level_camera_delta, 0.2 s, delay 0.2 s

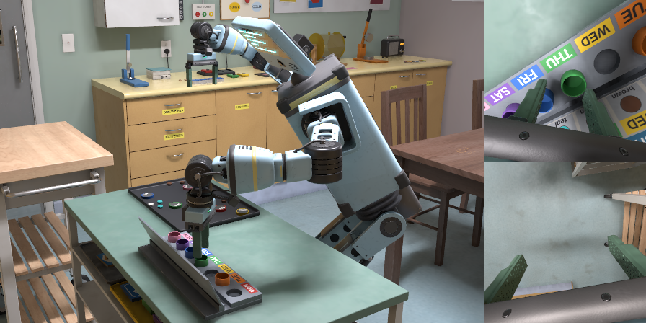R -164 367 2291, -1 100 0, -80 -1 -60, 110. L -106 639 1318, 0 100 -1, -24 -1 -97, 50. Base. Camera 702, 0 29 96, 100 0 0

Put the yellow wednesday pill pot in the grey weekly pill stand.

R500500500 L492484593
